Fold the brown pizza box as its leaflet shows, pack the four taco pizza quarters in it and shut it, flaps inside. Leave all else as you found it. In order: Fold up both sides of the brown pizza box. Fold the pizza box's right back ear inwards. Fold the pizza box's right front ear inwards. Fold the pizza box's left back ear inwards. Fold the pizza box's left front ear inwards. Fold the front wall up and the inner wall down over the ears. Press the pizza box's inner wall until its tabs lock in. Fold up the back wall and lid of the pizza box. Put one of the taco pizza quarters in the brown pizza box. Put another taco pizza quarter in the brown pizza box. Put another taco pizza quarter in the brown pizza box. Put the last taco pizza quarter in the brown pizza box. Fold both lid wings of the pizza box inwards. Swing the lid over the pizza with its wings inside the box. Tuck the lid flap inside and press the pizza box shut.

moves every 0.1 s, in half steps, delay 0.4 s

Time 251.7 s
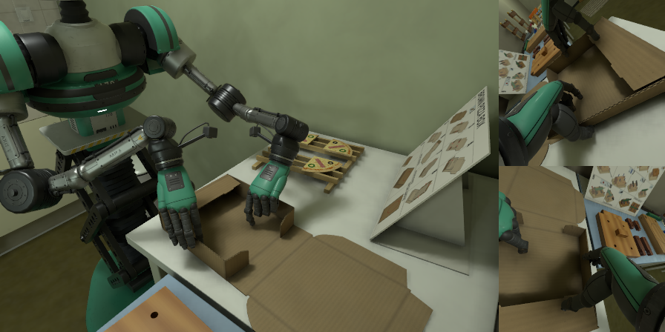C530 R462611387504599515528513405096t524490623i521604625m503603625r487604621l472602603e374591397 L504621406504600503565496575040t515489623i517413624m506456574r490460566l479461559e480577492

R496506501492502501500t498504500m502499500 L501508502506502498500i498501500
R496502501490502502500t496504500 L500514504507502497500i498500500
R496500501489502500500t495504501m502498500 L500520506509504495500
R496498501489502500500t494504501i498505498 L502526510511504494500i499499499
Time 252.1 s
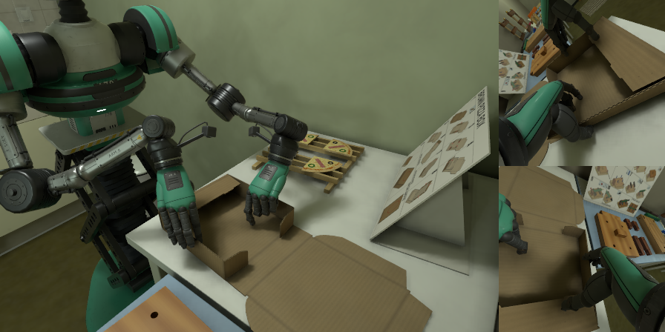C530 R462611387505599513527512404096t523490623i521603625m503603625r487603621l472602603e374591397 L504621406504600503565495575039t514489623i517414624m506456574r490460566l479461559e479577492

R496494501482502498500t493504501 Li500499500
R495490504473500497500t492504501m502497501
R495490504471500496500t492505501i499506498 L502526506507500497500t500499499i501499501
R494492502470500494500t492505500i500504498m501497500 Li502499501
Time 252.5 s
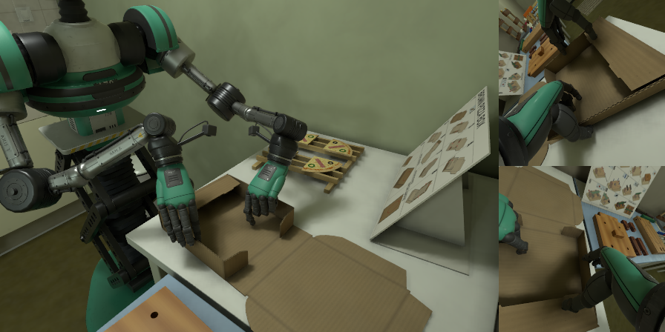C530 R462610387505599510526508404096t523491623i520601626m504604625r487603621l472602603e374591397 L504621407506600505567492574039t514489623i514413624m506456574r490460566l479461559e480576491

R493496494478502498500t494504500i502500500m499500500 L500526506
R490502485487504501500i502498501m498501500 Li502499502
R490506478494506502500t497503500i502498501 Li503499502
R489508476499506503500m499501500 Lt500500501
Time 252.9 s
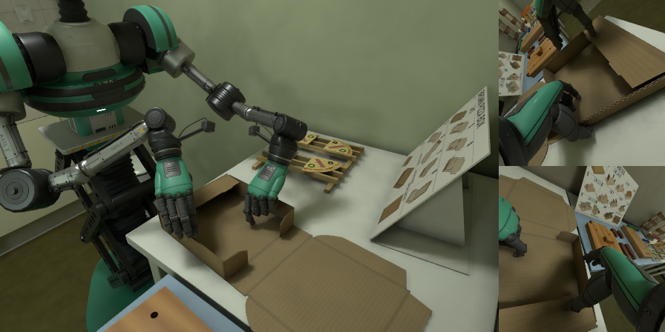C530 R461607388508599493525492404096t517492623i519605624m506602626r487603621l472602603e374591397 L504621407506600506568492573039t514488623i513412623m506456574r490460566l479461559e480576491

R493508481499504503500 Li503498502
R496506491499502503500
Lt501505500i504497501
Rt499502500 Lt502506500
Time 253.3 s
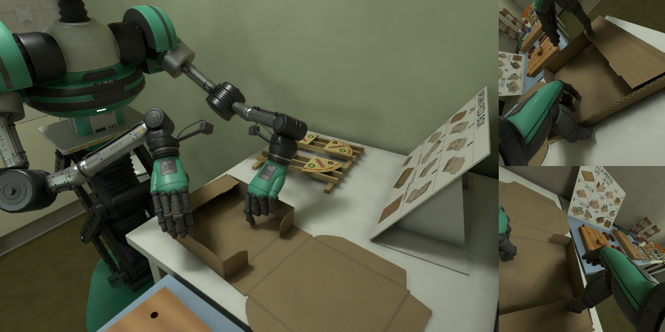C530 R459606385508599486522484404095t514493623i521603625m504602626r487603621l472602603e372591396 L504621407506600505567492573039t514488622i514412623m506456574r490460566l479461559e480576491

Lt501506500
Rt500501501
Lt500502500i504497501
Rt501501501
